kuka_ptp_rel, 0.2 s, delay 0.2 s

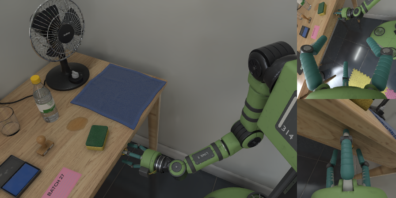R joints -8 -2 1 80 -98 -44 46, 474 -361 673, 70 -69 -16, -25 -45 86, 66. L joints 30 35 -20 119 89 -88 141, 412 67 928, 1 -77 -64, -100 1 -3, 102. Torso joints 667. Camera 561 197 1523, -23 -67 -70, -95 32 0

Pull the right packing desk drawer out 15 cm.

R: PTP_REL {A1 0.17, A2 0.09, A3 -0.08, A4 -0.32, A5 -0.26, A6 -0.25, A7 0.43}
R: GRIP(0.0)
L: PTP_REL {A1 0.08, A2 -0.07, A3 -0.08, A4 -0.15, A5 -0.04, A6 -0.02, A7 -0.03}
